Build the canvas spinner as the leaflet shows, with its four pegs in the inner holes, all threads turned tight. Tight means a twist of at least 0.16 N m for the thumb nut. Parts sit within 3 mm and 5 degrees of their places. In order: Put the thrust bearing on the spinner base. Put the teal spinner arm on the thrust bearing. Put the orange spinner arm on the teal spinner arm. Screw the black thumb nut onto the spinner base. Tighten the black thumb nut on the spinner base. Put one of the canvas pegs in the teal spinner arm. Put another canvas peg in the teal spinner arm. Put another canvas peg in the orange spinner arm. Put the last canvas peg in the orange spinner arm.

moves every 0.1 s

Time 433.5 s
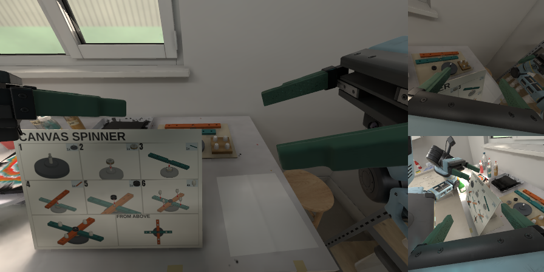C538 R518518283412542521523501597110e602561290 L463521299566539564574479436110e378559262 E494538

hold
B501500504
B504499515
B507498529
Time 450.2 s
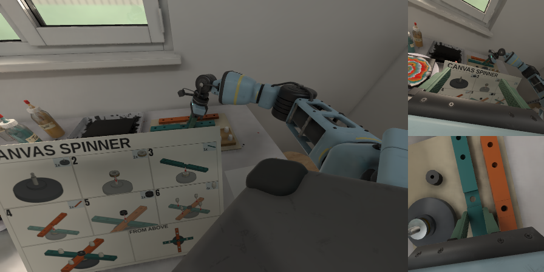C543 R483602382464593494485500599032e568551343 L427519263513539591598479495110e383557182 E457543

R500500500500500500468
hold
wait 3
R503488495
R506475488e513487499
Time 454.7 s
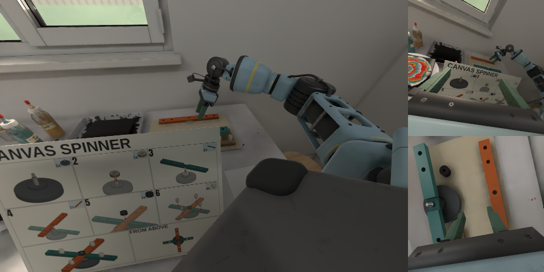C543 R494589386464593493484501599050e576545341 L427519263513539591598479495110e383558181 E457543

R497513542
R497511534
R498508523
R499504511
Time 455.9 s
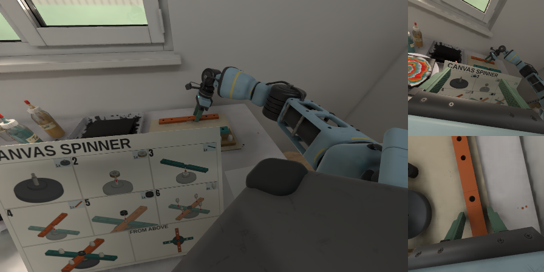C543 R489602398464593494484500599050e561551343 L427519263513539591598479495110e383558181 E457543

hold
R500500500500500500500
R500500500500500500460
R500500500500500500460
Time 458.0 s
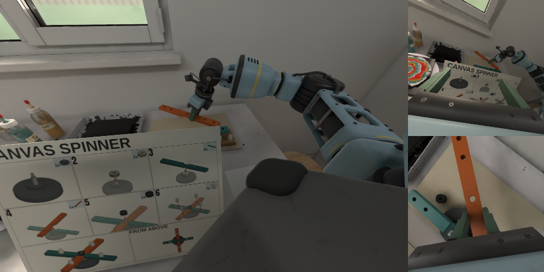C543 R488585374468593520552500586032e579543341 L427519263513539591598479495110e383557182 E457543

R500497478499519500500
R500497478500519499500
R500497477500519500500
R500497478499519500500
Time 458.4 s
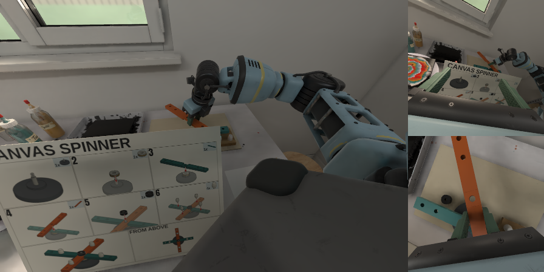C543 R489584365475593528574500567032e579542341 L427519263513539591598479495110e383557182 E457543

R501497478499519500500e491496502
R501498477500519500500e491493502
R500498476500519500500e488497503
R500499476500519500500e485499503
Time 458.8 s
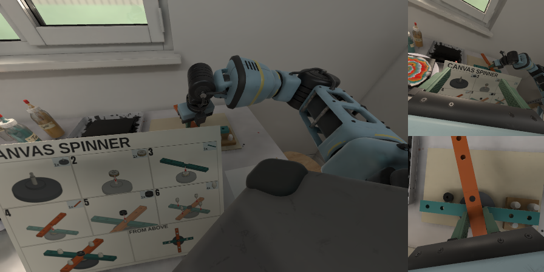C543 R489583354484593533591500542032e575539342 L427518262513539591598478495110e383557182 E457543

R501502477500520500500
R501505482500519500500
R501509487499517499500
R501505494500510500500
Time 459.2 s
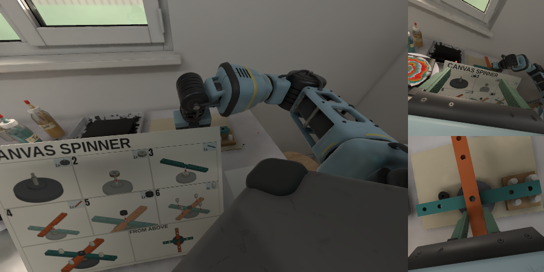C543 R489586347494593536599500517032e569541343 L427519263513539591598479495110e383558181 E457543

R500502499500503500500
hold
hold
hold
R500503500
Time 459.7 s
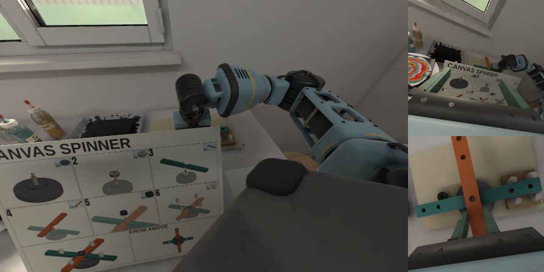C543 R489586347494593536599500516032e568541343 L427519263513539591598479495110e383557181 E457543

R499507501501500500500
R499508501
R500507500
R500506500
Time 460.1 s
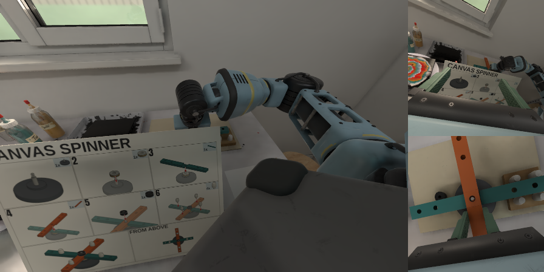C543 R489590348494593537599500516032e568543343 L427519263513539591598479495110e383557181 E457543

R500505500
hold
hold
R500500500
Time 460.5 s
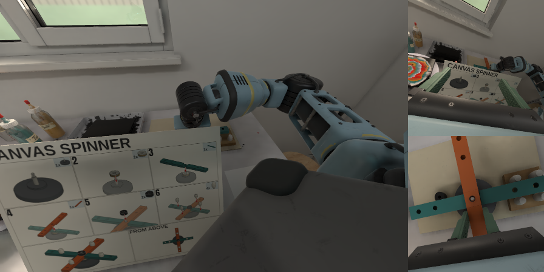C543 R489590348494592538599500516032e568543343 L427519263513539591598479495110e383558182 E457543

R500498499
R500497499
hold
hold
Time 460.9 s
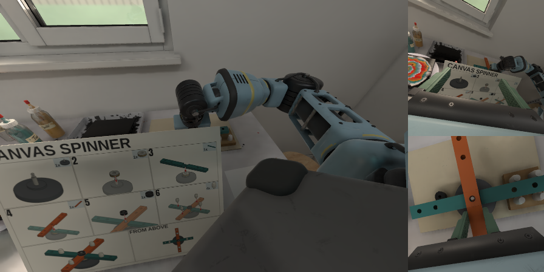C543 R489589347494593537599500516032e568543343 L427519263513539591598479495110e383558181 E457543

hold
R500502500
R500504500500501500500
hold
hold
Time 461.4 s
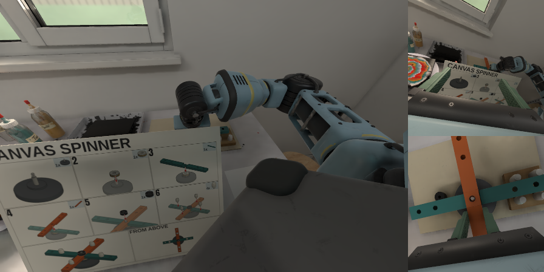C543 R489590348494593538599500515032e568543343 L427519263513539591598479495110e383558182 E457543

hold
R500499500
R500496500
hold
hold
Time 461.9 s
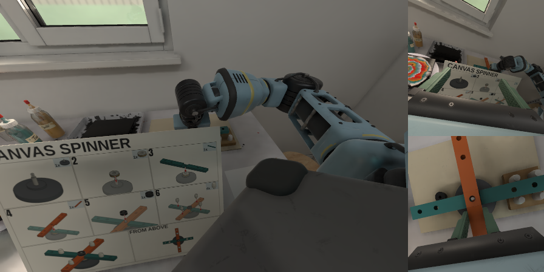C543 R489589347495593537599500515032e567543343 L427519263513539591598479495110e383558181 E457543

hold
R500502500
R500504500
hold
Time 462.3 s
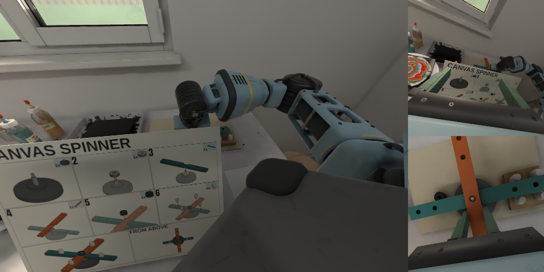C543 R489590348495593537599499515032e567543343 L427519263513539591598479495110e383557181 E457543

R500501500
hold
hold
R500501500
R500502500
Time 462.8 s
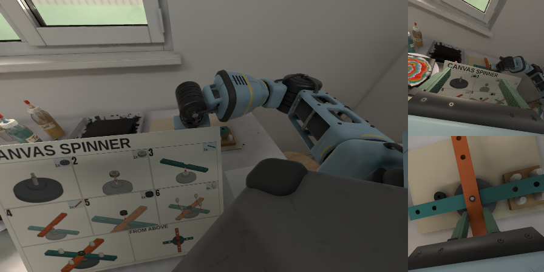C543 R489591348495593537599500515032e567544343 L427519263513539591598479495110e383557181 E457543

R500502500
R500502500500500500518
hold
hold
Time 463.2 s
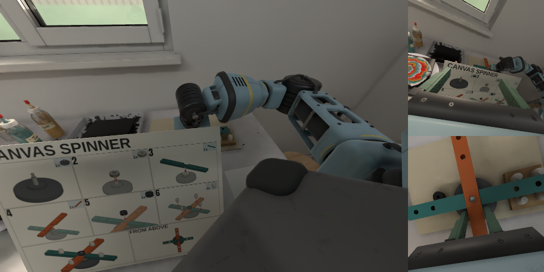C543 R489592348495593537599500515045e567544343 L427519263513539591598479495110e383557181 E457543

hold
hold
hold
hold
hold
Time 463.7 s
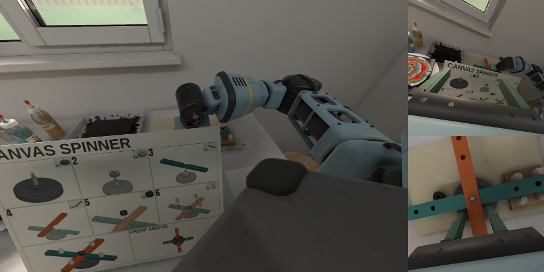C543 R489591348495593537599500515050e568544343 L427519263513539591598479495110e383558181 E457543

R497487501495500500500
R491476503490500499497e491486501
R476481509487499498500
R462493516485499498500
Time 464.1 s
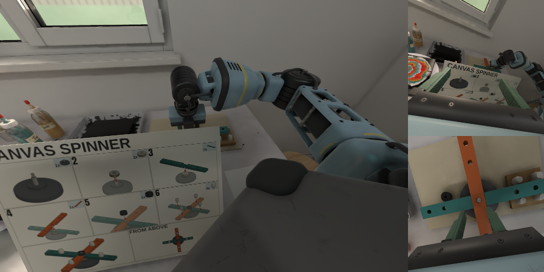C543 R483585350496597525599500516047e562540344 L427519263513539591598479495110e383558182 E457543

R456502520485500498500
R456506521487500498500
R463507517490500498500
R472505513492500499500
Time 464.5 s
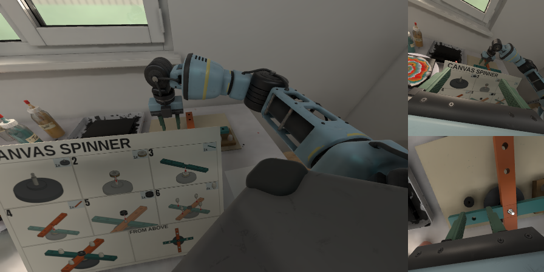C543 R466586358500600504599500516047e542541342 L427519263513539591598479495110e383557181 E457543

R485502507
R495501503
hold
R501500500500500500500
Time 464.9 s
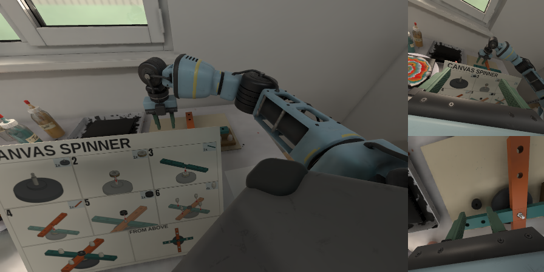C543 R461587360500600500599500516047e536542341 L427519263513539591598479495110e383558181 E457543

hold
R500502500
R501514499
R501527499
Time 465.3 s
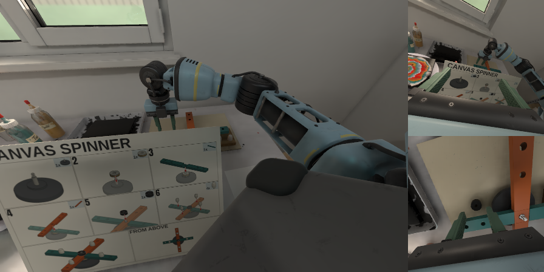C543 R462591359500600500599500516047e537543342 L427519263513539591598479495110e383558182 E457543

R501531499
R501528499
R500521500
R500513500
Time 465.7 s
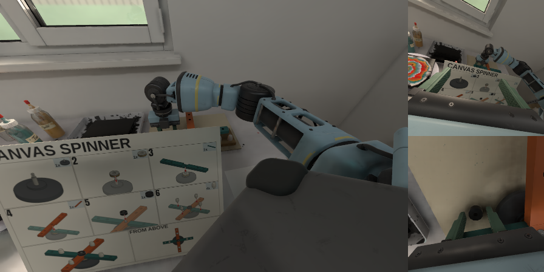C543 R462602359500600500599500516047e538549341 L427519263513539591598479495110e383558181 E457543

R500505500
hold
R500500500500500500477
hold
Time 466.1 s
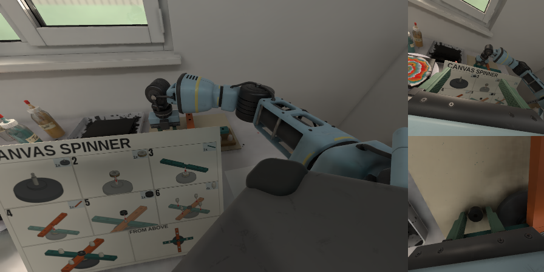C543 R462603359500600500599500516037e538549341 L427519263513539591598479495110e383558181 E457543

hold
hold
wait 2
R499491503500500500490
R499480506500499500500
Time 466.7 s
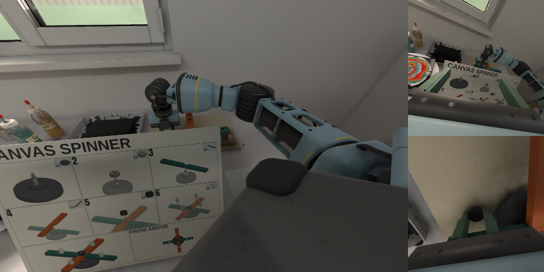C543 R462601360500600500599500516031e537549341 L427519263513539591598479495110e383558181 E457543

R500473505500492500500
R501471502500485500500
R504472500500482500500
R508477498500481500500
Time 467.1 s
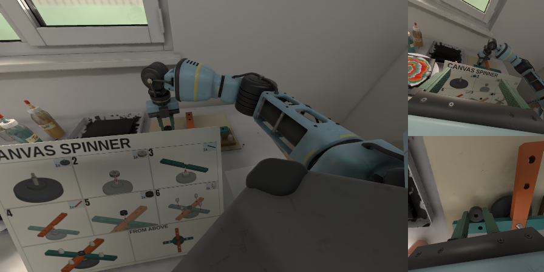C543 R462589361500600500594500534031e537543342 L427519263513539591598479495110e383558181 E457543

R515484497500481500500
R521490496500481500500e523494504
R525494495500481500500e528495504
R529498493500481500500
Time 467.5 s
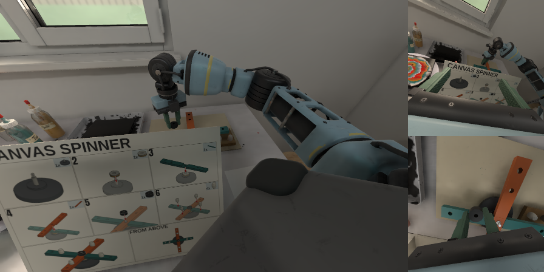C543 R471584359500600500580500560031e546540343 L427519263513539591598479495110e383558181 E457543

R531501493500482500500
R531501493499482500500
R528501494499483500500
R523500495500482500500
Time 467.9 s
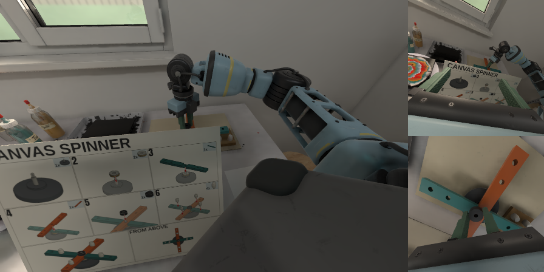C543 R484584356499600500560500580031e560541344 L427519263513539591598479495110e383558181 E457543

R513500497500469500500
R504500499500454500500
R500500500500447500500
R500500500500446500500e500498500
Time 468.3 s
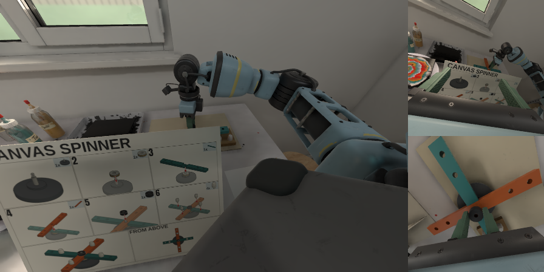C543 R488584355499600500502500600031e564542343 L427519263513539591598479495110e383557181 E457543

R500500500500446500500
R500500500500445500500
R500500500500445500500
R500500500500449501500
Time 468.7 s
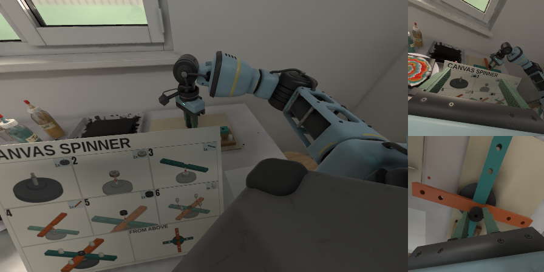C543 R488584355500600500427500569031e563542343 L427519263513539591598479495110e383557181 E457543

R500500500500469501500
R500500500500489500500
hold
hold
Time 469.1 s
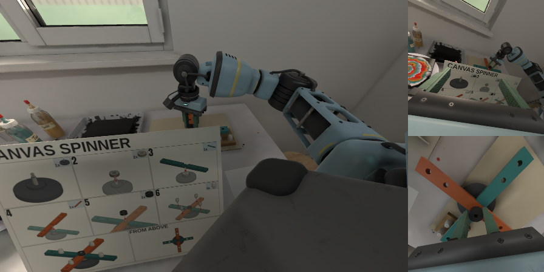C543 R488584355500600500411500546031e563542343 L427519263513539591598479495110e383557182 E457543

hold
R500504500e501498500
R499507501
R500507501
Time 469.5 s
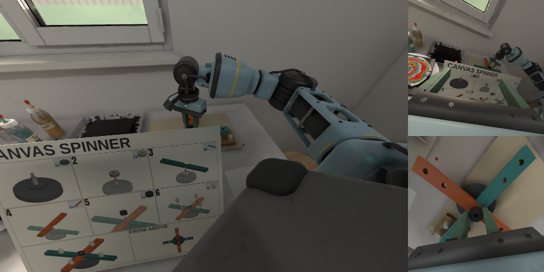C543 R487586355500600500411500546031e563542343 L427519263513539591598479495110e383557182 E457543

R500505500
R500504500
R500504500
hold
hold
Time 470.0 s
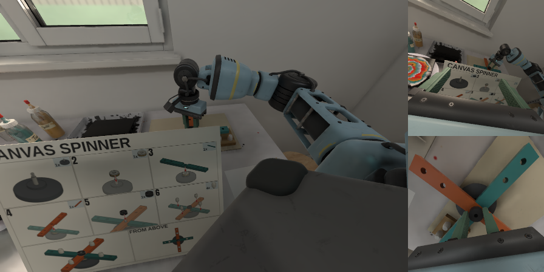C543 R488587355500600500411500546031e563542344 L427519263513539591598479495110e383557182 E457543

R499503500500522500500
R499503500500545500500
R499503500500552500500
R499503500500553500500
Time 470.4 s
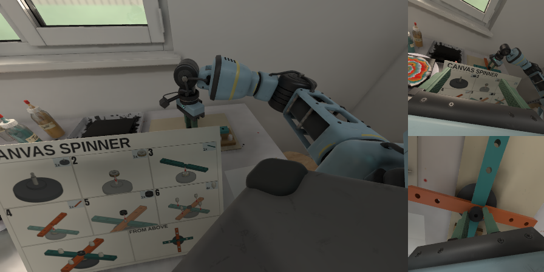C543 R487587355500600500446500584031e563543344 L427519263513539591598479495110e383557182 E457543

R499503500500554500500e500498500
R499503500500554500500
R499503500500554499500
R499503500500554499500
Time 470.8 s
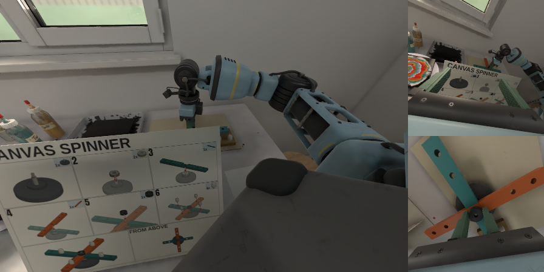C543 R487587355500600500524500597031e563543344 L427519263513539591598479495110e383558182 E457543

R499503500500553500500
R499503500500554500500e501499500
R499503500500554500500
R499503500500554500500
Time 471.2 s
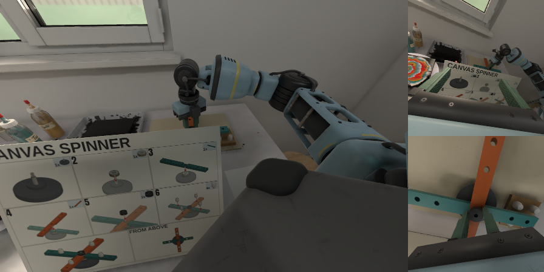C543 R487587356500600501587500550031e564542344 L427519263513539591598479495110e383557182 E457543

R499503500499554500500
R499503500499553500500
R499503500500554500500e500499500
R499503500500554500500
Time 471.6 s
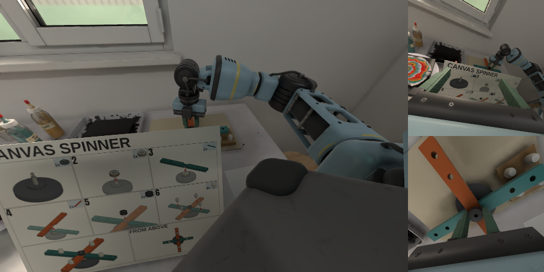C543 R488587356500600501596501471031e564543344 L427518263513539591598479495110e383557182 E457543

R499503500499553500500
R499503500499554500500
R499503500500554499500
R499503500500550499500e499499500
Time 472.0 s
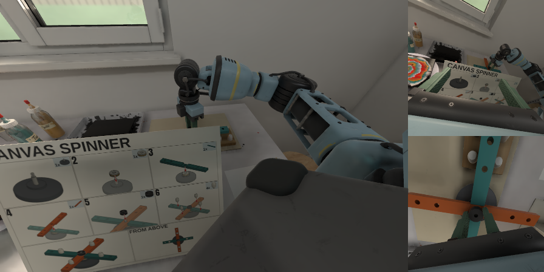C543 R488587356500600501545501411031e563543344 L427519263513539591598479495110e383557182 E457543

R499502500499531500500
R499502500499511500500
hold
hold
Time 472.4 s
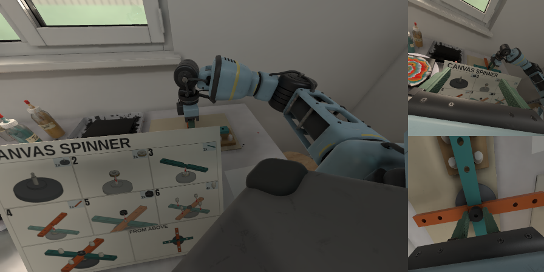C543 R488587355500600501519501402031e563543344 L427519263513539591598479495110e383557182 E457543

R499502500500500500511
hold
R499502500499500500500
hold
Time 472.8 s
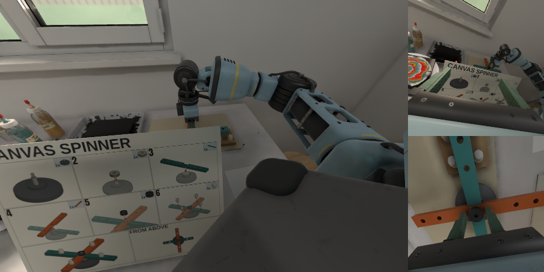C543 R487588355500600500519500402042e564543343 L427519263513539591598479495110e383557181 E457543

R500500500500496500500
R501499500500477500500
R501498500500457500500
R500499500500447501500
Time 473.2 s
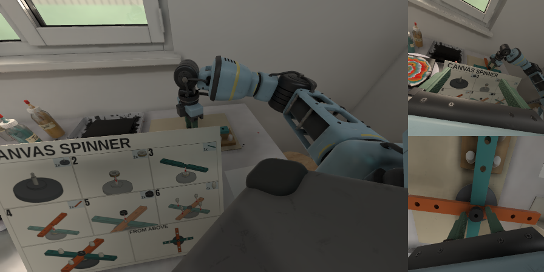C543 R488587355500600500559500419042e564543343 L427519263513539591598479495110e383557181 E457543

R500499500500445501500
R500500500500445500500e500497500
R500500500500445500500
R500500500500445500500
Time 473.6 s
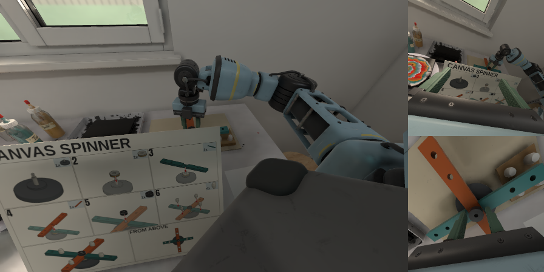C543 R488587355500600500600500491042e564543343 L427519263513539591598479495110e383558181 E457543

R500500500500446500500
R500500500500445501500
R500500500500445501500e501498500
R500500500500445500500
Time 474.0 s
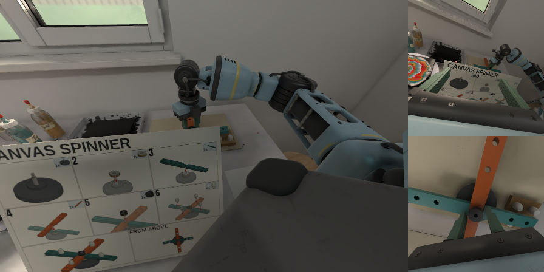C543 R488588355500600500574500568042e564543343 L427519263513539591598479495110e383558181 E457543

R500500500500446500500
R500500500500445501500
R500500500500445501500
R500500500500445500500e500497500
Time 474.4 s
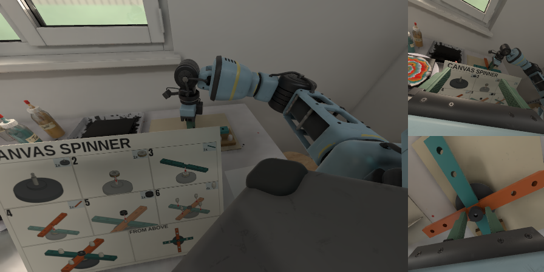C543 R488587355500600500499500600042e564543343 L427519263513539591598479495110e383558181 E457543

R500500500500445500500
R500500500500446501500
R500501500500445500500
R500500500500445500500
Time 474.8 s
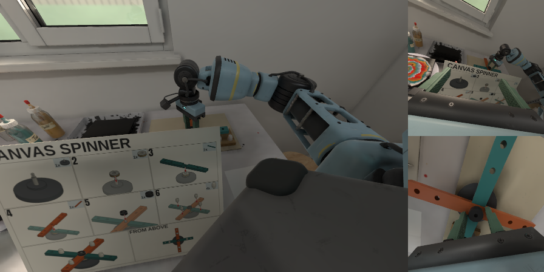C543 R488588355500600500425500566042e563543343 L427519263513539591598479495110e383558181 E457543

R500499500500445501500e501498500
R500500500500445501500
R500500500500446500500
R500500500500445500500
